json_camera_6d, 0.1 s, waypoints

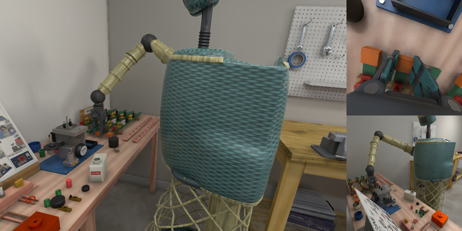R -483 106 1199, -8 96 28, -98 -13 16, 35. Base. Camera 529, 7 -95 -29
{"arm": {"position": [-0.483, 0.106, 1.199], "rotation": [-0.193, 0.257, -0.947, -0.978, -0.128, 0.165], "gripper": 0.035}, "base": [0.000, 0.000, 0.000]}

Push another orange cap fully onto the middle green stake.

{"arm": {"position": [-0.479, 0.100, 1.216], "rotation": [-0.198, 0.286, -0.938, -0.978, -0.124, 0.168], "gripper": 0.020}, "base": [0.000, 0.000, 0.000]}
